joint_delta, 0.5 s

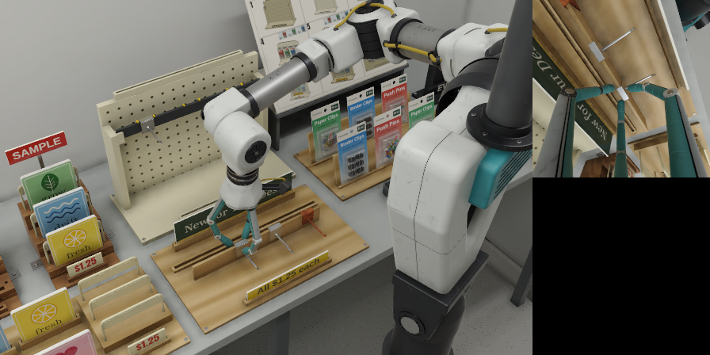R joints 74 27 -98 102 -114 79 155, 431 -18 43, 9 -3 -100, -23 97 -5, 30, tips 0 -21 199, 19 11 199, -18 10 199. Torso joints 497. Base. Camera -210 652 1048, 48 -57 -66, -76 -65 0

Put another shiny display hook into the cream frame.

R500500500500500500500484t500510500i494497500m507497500 B500500500
